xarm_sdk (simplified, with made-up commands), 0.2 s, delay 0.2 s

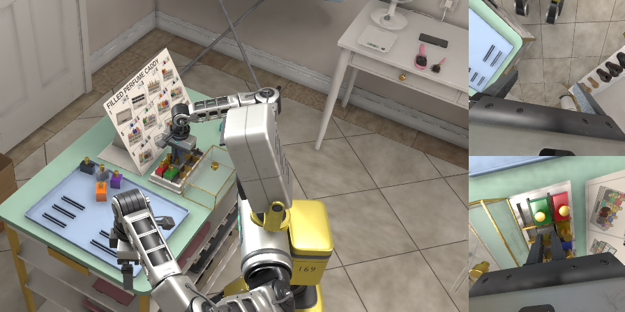R 278 -501 834, 1 0 -100, 88 -47 1, 15. L 380 136 1107, 0 0 -100, 0 100 0, 110. Base. Camera 297 901 2207, -11 -72 -69, -99 4 12
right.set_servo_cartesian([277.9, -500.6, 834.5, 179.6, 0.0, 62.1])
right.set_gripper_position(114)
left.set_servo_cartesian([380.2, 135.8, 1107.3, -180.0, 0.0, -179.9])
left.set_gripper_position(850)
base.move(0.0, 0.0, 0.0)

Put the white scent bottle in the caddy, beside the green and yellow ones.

right.set_servo_cartesian([277.8, -500.5, 831.2, 179.7, 0.0, 62.1])
right.set_gripper_position(191)
base.move(-0.1, 0.0, 0.0)
